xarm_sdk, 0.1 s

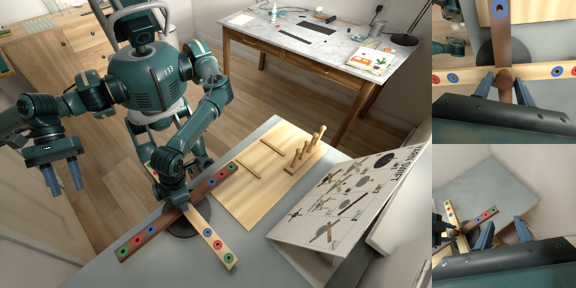R 434 -332 254, 68 -12 -72, -18 -98 -1, 43. L 527 -90 101, 0 0 -100, 100 -7 0, 46. Base. Camera 849 -111 716, -58 27 -77, 48 88 -5
right.set_servo_cartesian([434.0, -332.5, 254.4, -179.5, -44.0, -10.9])
right.set_gripper_position(328)
left.set_servo_cartesian([527.1, -89.7, 100.8, 179.7, 0.0, 85.8])
left.set_gripper_position(354)
base.move(0.0, 0.0, 0.0)

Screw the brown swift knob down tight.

right.set_servo_cartesian([434.1, -332.4, 254.5, -179.5, -44.0, -10.9])
left.set_servo_cartesian([527.0, -89.8, 101.0, 179.7, 0.0, 85.8])
